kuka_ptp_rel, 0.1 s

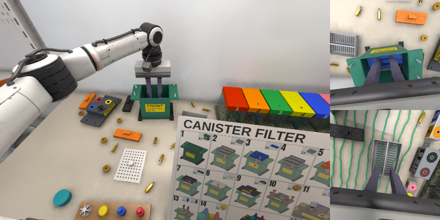R joints 93 77 -102 83 -88 81 -95, 438 -528 68, 0 0 -100, 98 19 0, 30. L joints 86 17 -81 52 82 -94 47, 611 157 111, 0 0 -100, -22 97 0, 28. Torso joints 395. Base. Head 12 45. Camera 150 17 517, 69 14 -71, 20 -98 0

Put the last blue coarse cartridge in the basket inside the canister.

R: PTP_REL {A1 0.25, A2 0.02, A3 0.12, A4 0.03, A5 0.00, A6 0.37, A7 0.01}
L: PTP_REL {A1 -0.42, A2 -0.01, A3 -1.05, A4 -0.15, A5 0.42, A6 1.18, A7 -0.04}
L: GRIP(22.9)
SET_torso({t1 -2.4})
